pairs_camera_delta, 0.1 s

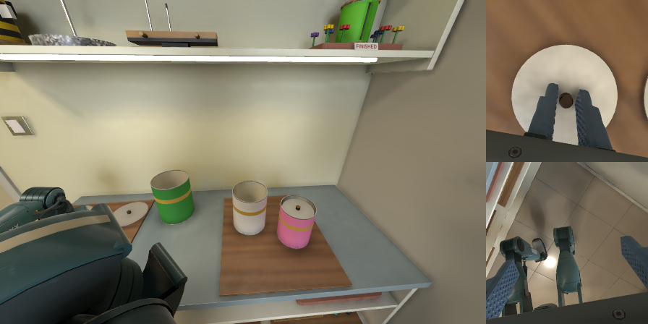R 374 176 115, 0 89 45, 76 30 -58, 110. L -561 258 555, -17 77 61, 74 -30 60, 20. Base. Head 41 27. Camera 511, 0 -89 -45

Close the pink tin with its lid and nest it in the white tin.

R: position x=+0 y=+0 z=+0 | L: position x=+0 y=+0 z=+0 grip=-20 | base forward=+0 left=+0 turn_left=+0.0 | head pan=-0.1 tilt=+0.0
